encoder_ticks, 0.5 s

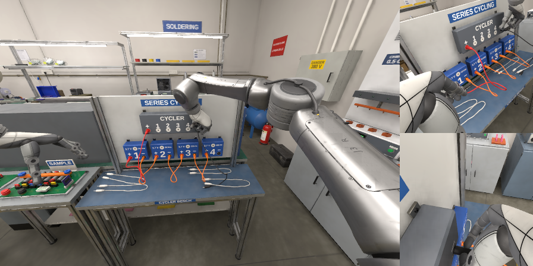R joints 109 32 -88 58 -94 95 -25, 755 -45 1054, 47 26 -84, -11 -93 -35, 2, tips 17 37 122, 19 62 123, 7 48 67, -12 46 60. L joints 33 109 -19 118 125 -53 13, 514 400 1059, -12 -32 -94, -94 34 1, 104, tips 9 10 133, 25 -112 135, 6 -113 135, -11 -113 131. Torso joints 610. Base. Camera 147 -5 1340, 90 -7 -44, -8 -100 0
3283,2410,1052,2709,977,3132,1762,2,17,37,122,19,62,123,7,48,67,-12,46,60,2421,3291,1830,3392,3471,1443,2196,104,9,10,133,25,-112,135,6,-113,135,-11,-113,131,610,0,0,2048

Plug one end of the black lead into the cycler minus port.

3301,2450,1060,2779,987,3151,1773,11,16,31,122,18,70,123,7,46,76,-11,45,66,2420,3296,1830,3394,3475,1446,2194,104,9,10,133,25,-112,135,6,-113,135,-11,-113,131,610,0,0,2048
